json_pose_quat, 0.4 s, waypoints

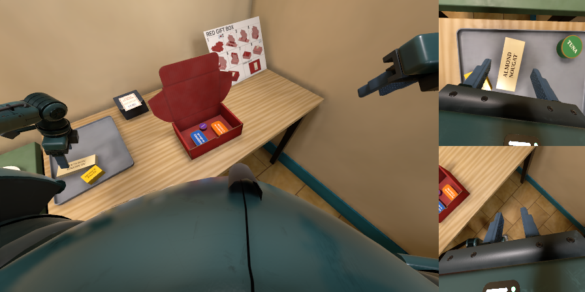R 420 -290 348, 48 0 -88, 15 -98 8, 33. L 308 590 85, -23 38 -90, 85 53 0, 76. Base. Head 7 55. Camera 101 9 533, 58 7 -81, 12 -99 0
{"right": {"position": [0.420, -0.290, 0.348], "rotation": [0.022, 0.966, 0.085, 0.244], "gripper": 0.033}, "left": {"position": [0.308, 0.590, 0.085], "rotation": [0.199, -0.474, -0.851, -0.112], "gripper": 0.076}, "base": [0.000, 0.000, 0.000], "head": [0.122, 0.952]}

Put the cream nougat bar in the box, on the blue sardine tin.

{"right": {"rotation": [0.022, 0.966, 0.084, 0.244]}, "left": {"position": [0.302, 0.597, 0.016], "rotation": [0.198, -0.475, -0.850, -0.112]}}
